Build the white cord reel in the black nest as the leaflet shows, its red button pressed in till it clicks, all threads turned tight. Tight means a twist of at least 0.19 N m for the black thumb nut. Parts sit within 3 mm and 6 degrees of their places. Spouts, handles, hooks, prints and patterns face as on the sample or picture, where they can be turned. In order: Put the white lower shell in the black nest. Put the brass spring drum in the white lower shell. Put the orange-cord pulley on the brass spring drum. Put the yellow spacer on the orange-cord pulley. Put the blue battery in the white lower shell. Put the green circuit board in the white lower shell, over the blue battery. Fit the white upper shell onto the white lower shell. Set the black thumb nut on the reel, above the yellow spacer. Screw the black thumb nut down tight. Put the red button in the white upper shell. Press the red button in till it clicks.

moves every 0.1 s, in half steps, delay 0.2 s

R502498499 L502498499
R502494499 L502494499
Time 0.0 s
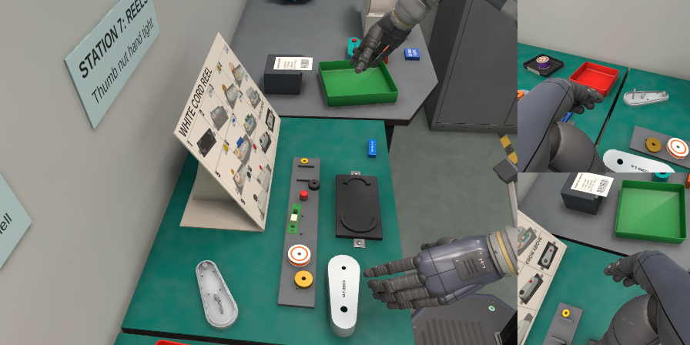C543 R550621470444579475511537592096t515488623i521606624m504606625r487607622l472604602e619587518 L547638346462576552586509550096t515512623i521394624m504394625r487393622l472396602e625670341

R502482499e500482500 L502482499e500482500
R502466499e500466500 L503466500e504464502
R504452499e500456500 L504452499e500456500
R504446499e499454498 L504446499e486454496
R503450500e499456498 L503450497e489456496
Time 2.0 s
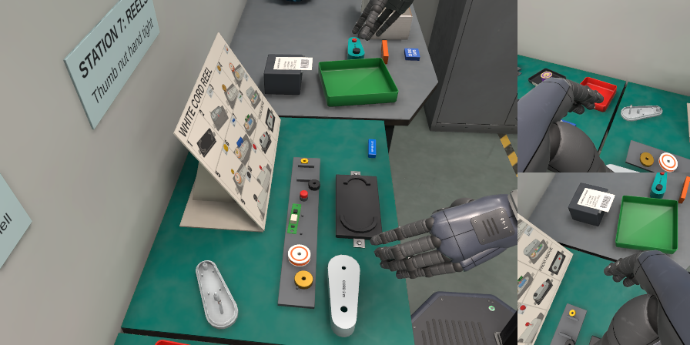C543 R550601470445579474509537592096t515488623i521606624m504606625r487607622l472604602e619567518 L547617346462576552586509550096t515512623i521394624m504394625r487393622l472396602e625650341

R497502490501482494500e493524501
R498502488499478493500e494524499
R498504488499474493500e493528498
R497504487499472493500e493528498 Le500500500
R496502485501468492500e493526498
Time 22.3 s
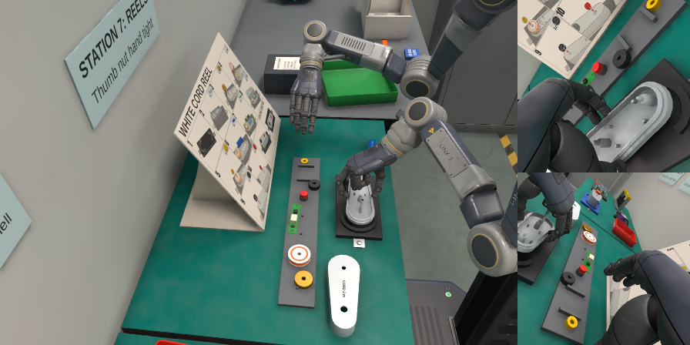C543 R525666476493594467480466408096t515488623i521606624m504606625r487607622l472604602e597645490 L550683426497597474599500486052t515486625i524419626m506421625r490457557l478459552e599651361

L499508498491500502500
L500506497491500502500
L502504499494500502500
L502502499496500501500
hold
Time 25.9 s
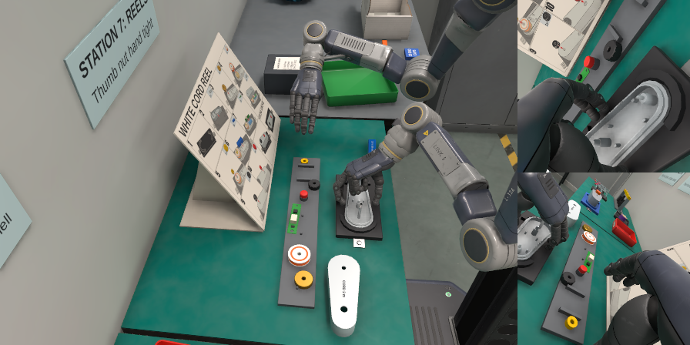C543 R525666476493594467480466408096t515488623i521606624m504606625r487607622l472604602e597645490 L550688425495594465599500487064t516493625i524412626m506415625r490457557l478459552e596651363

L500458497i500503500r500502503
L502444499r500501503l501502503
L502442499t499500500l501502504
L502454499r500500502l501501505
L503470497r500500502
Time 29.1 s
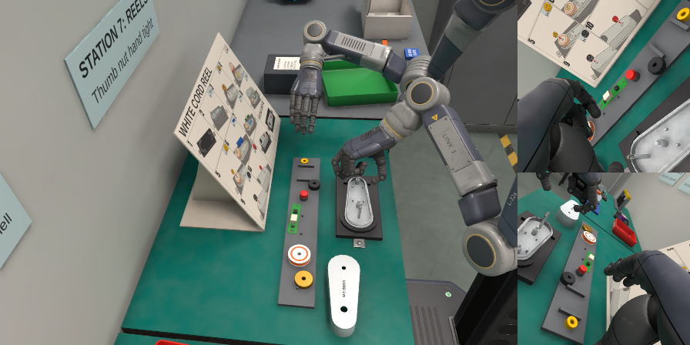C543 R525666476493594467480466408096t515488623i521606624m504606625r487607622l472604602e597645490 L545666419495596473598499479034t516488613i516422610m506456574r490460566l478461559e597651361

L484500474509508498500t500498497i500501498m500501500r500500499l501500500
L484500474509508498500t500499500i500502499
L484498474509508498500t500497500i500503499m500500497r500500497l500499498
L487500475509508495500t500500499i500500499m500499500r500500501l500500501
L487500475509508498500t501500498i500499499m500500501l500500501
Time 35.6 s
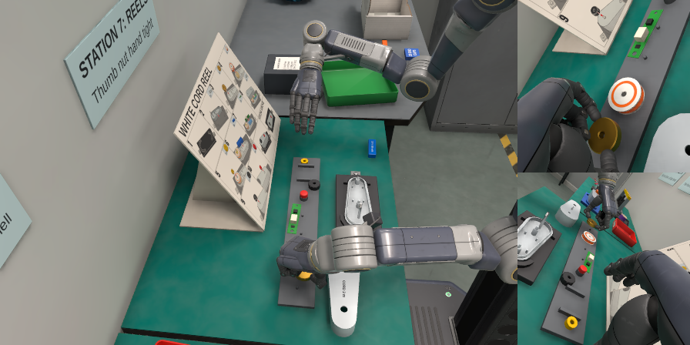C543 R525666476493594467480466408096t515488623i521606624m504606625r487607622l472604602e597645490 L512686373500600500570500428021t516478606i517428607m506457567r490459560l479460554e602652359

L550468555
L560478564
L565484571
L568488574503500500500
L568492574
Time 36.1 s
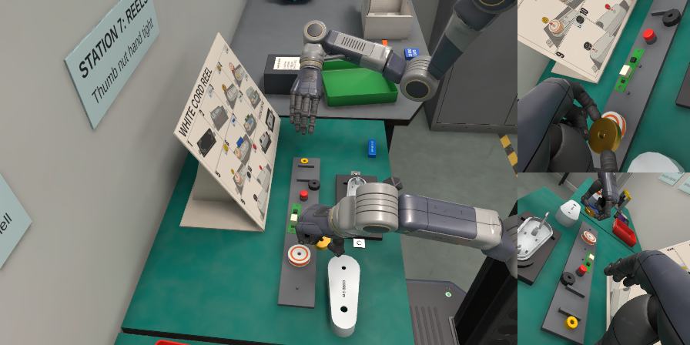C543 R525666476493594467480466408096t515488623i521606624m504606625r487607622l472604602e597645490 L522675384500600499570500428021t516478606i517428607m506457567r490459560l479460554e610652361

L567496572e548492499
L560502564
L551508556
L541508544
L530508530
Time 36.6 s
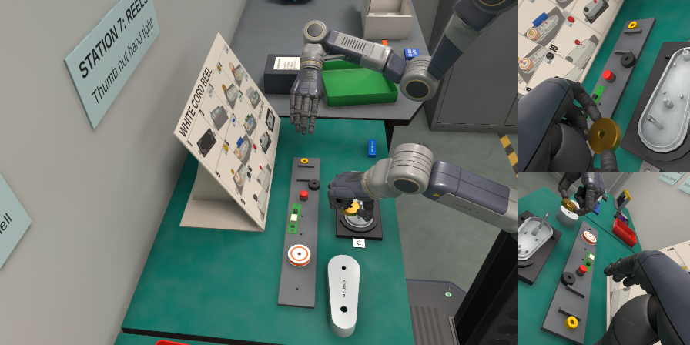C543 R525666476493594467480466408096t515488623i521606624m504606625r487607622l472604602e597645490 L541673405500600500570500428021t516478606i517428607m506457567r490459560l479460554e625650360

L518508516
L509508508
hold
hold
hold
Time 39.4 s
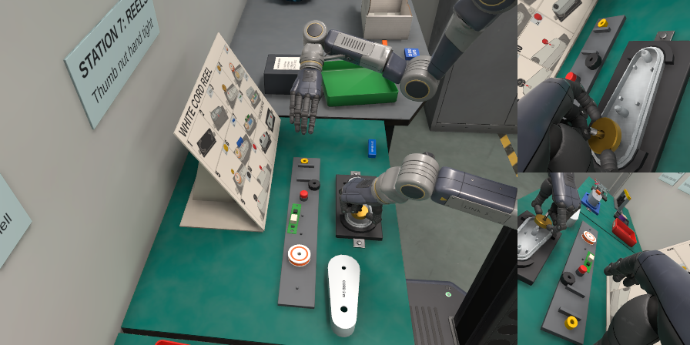C543 R525666476493594467480466408096t515488623i521606624m504606625r487607622l472604602e597645490 L548687413500600500570500428021t516478606i517428607m506457567r490459560l479460554e633647359

L503506497
hold
hold
L502500499
hold
Lt501498500m500499499r500499499
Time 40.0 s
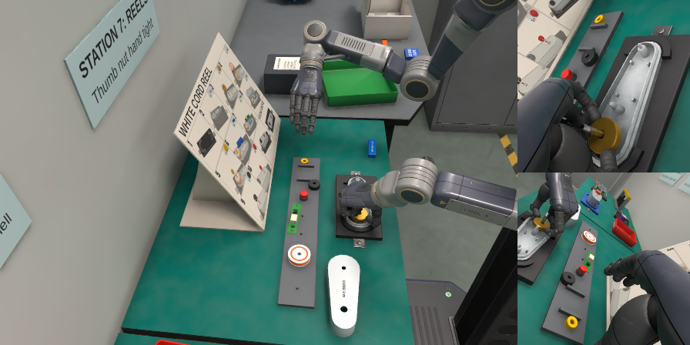C543 R525666476493594467480466408096t515488623i521606624m504606625r487607622l472604602e597645490 L548690413500600500570500428021t516478606i517428608m506457567r490459560l479460554e634647359

hold
Lt500499500i500502500
Lt499500500i500501500m500501501r500501501
Lt500502500i500499500
Lt500503500i500497500
Lt498504500i500496499
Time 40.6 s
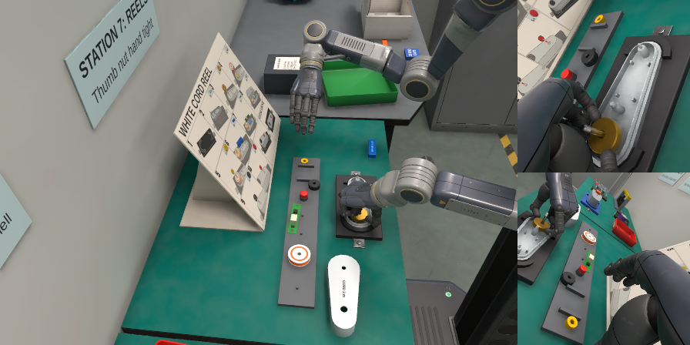C543 R525666476493594467480466408096t515488623i521606624m504606625r487607622l472604602e597645490 L548690413500600500570500428022t516479606i516427608m506456567r490459559l479460554e633647359

hold
Lt499503501
hold
Lt501502500
Lt501502500
hold
Lt501502500
hold
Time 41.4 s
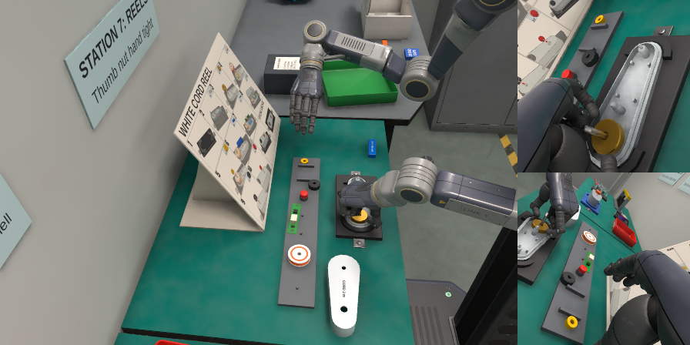C543 R525666476493594467480466408096t515488623i521606624m504606625r487607622l472604602e597645490 L548690413500600500570500428028t515483607i516423607m506457567r491459560l479460554e633647359

hold
L502498499
L502488499
L502476499
L500462497t500500499m500500503r500500502l500500502
L499452496t500499500m500500505r500500504l500500503
L490448490t499504504i499495506m500500505r500500504
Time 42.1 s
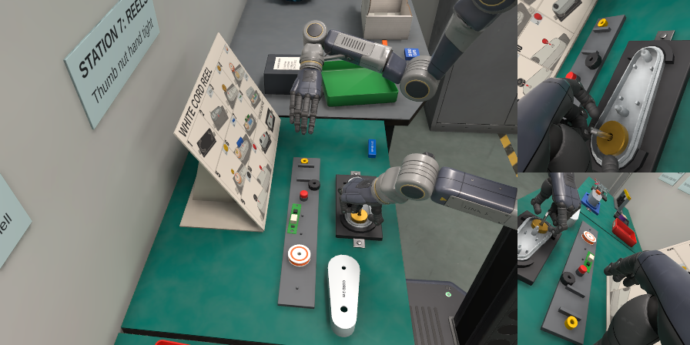C543 R525666476493594467480466408096t515488623i521606624m504606625r487607622l472604602e597645490 L548686413500600500570500428029t516484607i516423607m506457567r491459560l479460554e633647359

L475450482
L458458470t499504504m500500502r500500502l500500502
L443470459t500502502
L431482450r500500502
L423492444l500501501
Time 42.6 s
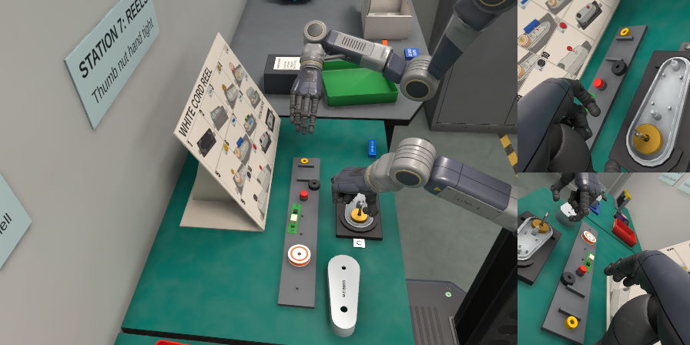C543 R525666476493594467480466408096t515488623i521606624m504606625r487607622l472604602e597645490 L542674409500600500570500428035t515488611i515418613m506457573r491460564l479460557e625650359

L422500442
L423506444
L431512450
L443520459498500501500
L459526469
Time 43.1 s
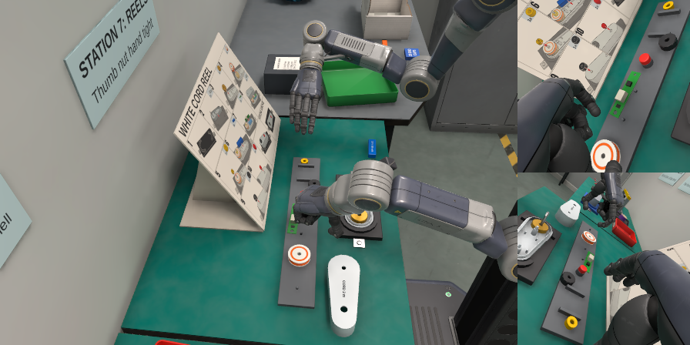C543 R525666476493594467480466408096t515488623i521606624m504606625r487607622l472604602e597645490 L519673393500600501570500428036t515489612i515418613m506457574r491460566l478461559e607652359

L475532479
L488534489
L496532495
L502524499
L503516500
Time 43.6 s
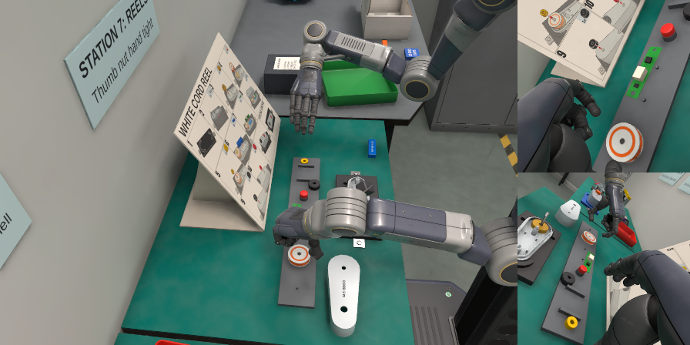C543 R525666476493594467480466408096t515488623i521606624m504606625r487607622l472604602e597645490 L511681387500600500569500428036t515489612i515418613m506457574r491460566l478461559e600652358

L502508499
hold
hold
hold
L503504500
L501512502
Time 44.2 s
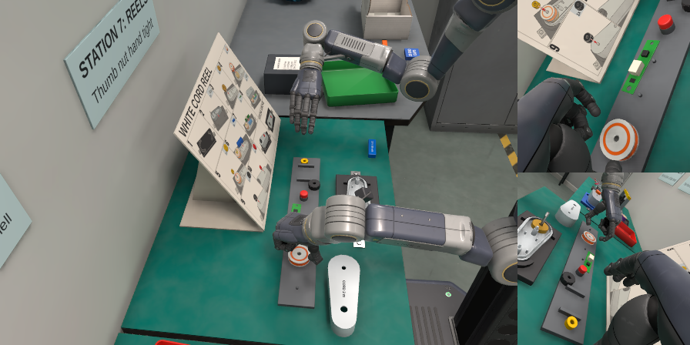C543 R525666476493594467480466408096t515488623i521606624m504606625r487607622l472604602e597645490 L511685387500600500570500428036t515489612i515418613m506457574r491460566l478461559e601652359

L501522502
L503528500
L503528500
L503520500
L503512500
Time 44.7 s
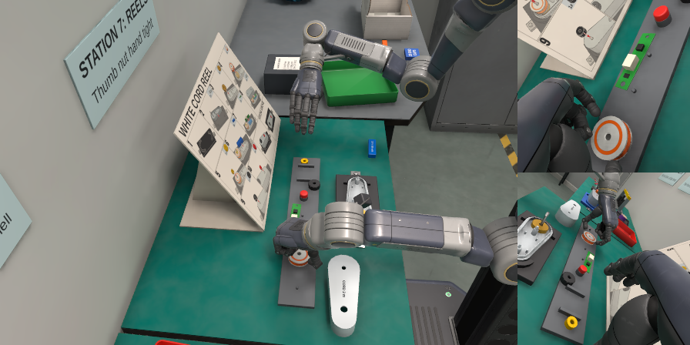C543 R525666476493594467480466408096t515488623i521606624m504606625r487607622l472604602e597645490 L511690388500600500570500428036t515489612i515418613m506457574r491460566l478461559e602652359

L502506499
L502504499
L502504499t500498497i500502497
L502506499t500496500i500503500r499500499
L502506499t500495500i500504500m500500497r500500497l501500498
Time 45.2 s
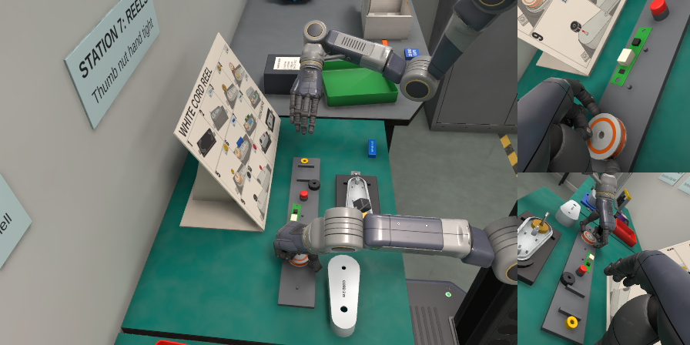C543 R525666476493594467480466408096t515488623i521606624m504606625r487607622l472604602e597645490 L511693388500600500570500428036t515489612i515418613m506457574r491460566l478461559e603652359

Lt500496500i500504500r500500497
L502506499m500500497r500500497l501500497
Lm500500497r500500497
Lm500500497r500500497l500500498
L503504497
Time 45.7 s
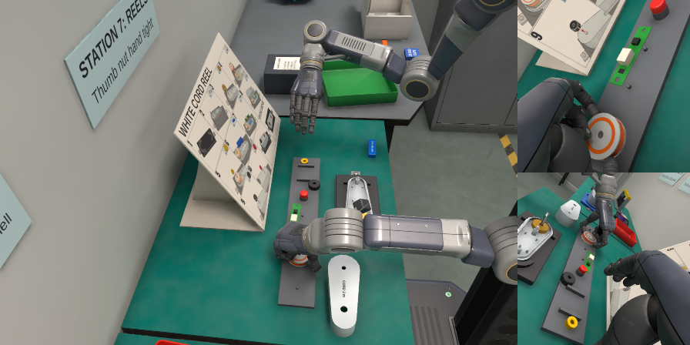C543 R525666476493594467480466408096t515488623i521606624m504606625r487607622l472604602e597645490 L510693388500600500570500428031t515485610i515421611m506457570r490460563l479461556e603652359

Lm500499498r500499498l500499498
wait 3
L503500497
L503494497
L502484499m500500499
L502470499t500499499
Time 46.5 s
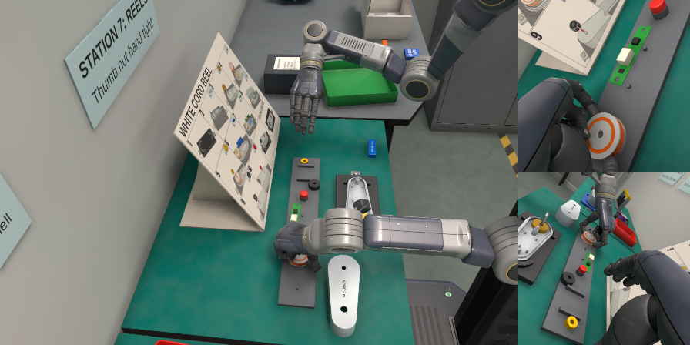C543 R525666476493594467480466408096t515488623i521606624m504606625r487607622l472604602e597645490 L511693388500600500570500428031t515485610i515422611m506456567r490459559l479460554e603652359

L503458500
L509450505
L520446512i500501499
L536450522
L549456532
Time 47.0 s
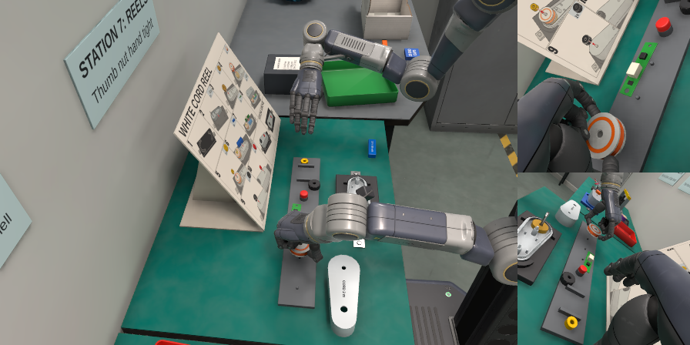C543 R525666476493594467480466408096t515488623i521606624m504606625r487607622l472604602e597645490 L512683389500600500570500428030t515484609i515423611m506456566r490459559l479460554e602652359

L564466541
L577478550
L583486554
L584490555
L577498550
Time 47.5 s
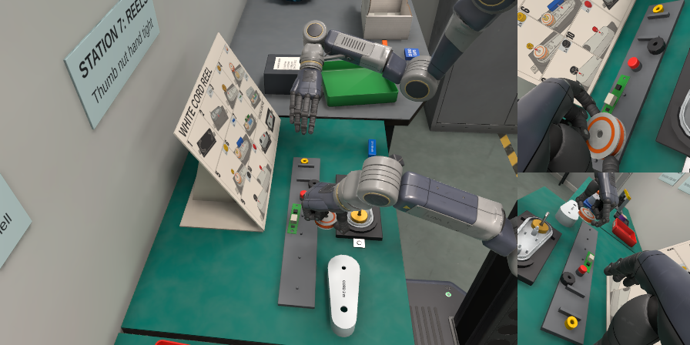C543 R525666476493594467480466408096t515488623i521606624m504606625r487607622l472604602e597645490 L528674400500600500570500428030t515484609i516423611m506456566r490459559l479460554e611652360

L568504545
L553506534e541490500
L539506525502502499500
L521508514
L511508504
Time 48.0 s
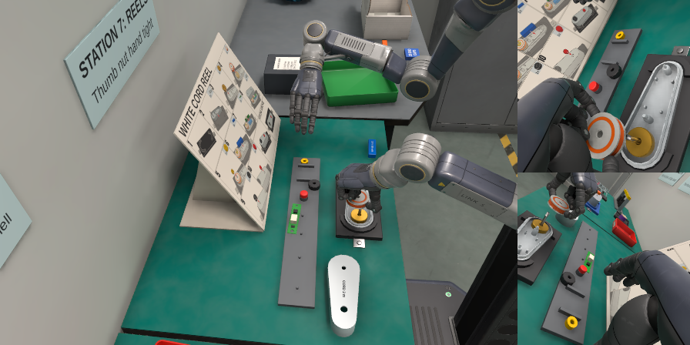C543 R525666476493594467480466408096t515488623i521606624m504606625r487607622l472604602e597645490 L546674412500600500569500428030t515484609i516423611m506456566r490459559l479460554e626649359

L506504501
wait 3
L502500499t501499500
L500502497
L502506499
L503508497500498500500t500499500
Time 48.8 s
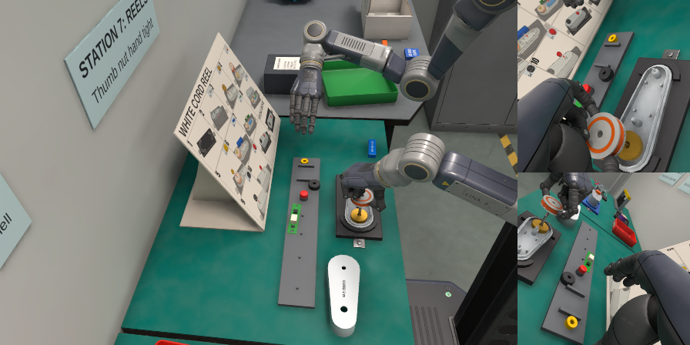C543 R525666476493594467480466408096t515488623i521606624m504606625r487607622l472604602e597645490 L548676413500600500569500428030t515484609i516423611m506456566r490459559l479460554e629648359

L503508497
L502510499
L502512499
L502512499
L502514499
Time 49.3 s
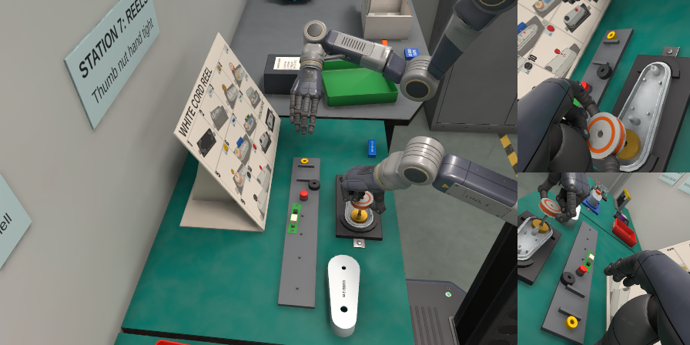C543 R525666476493594467480466408096t515488623i521606624m504606625r487607622l472604602e597645490 L548678413501600500570500428030t516484610i516423611m506456566r490459559l479460554e630648359

L502516499
L502518499
L503520497
L503520497501500502500
L502520499
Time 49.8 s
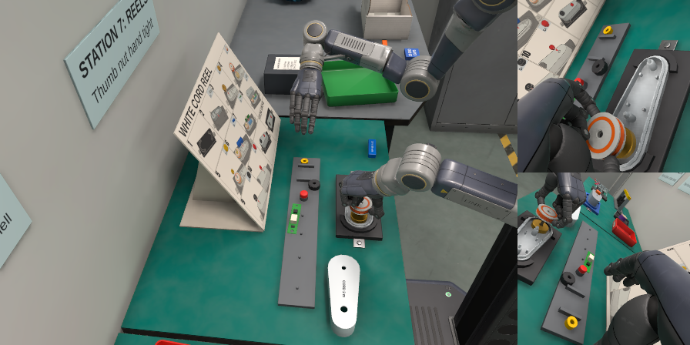C543 R525666476493594467480466408096t515488623i521606624m504606625r487607622l472604602e597645490 L548682413501600500570499428030t516484610i516423611m506456566r490459559l479460554e631648359

L502518499
L502514499
L502510499
Lt499499500
hold
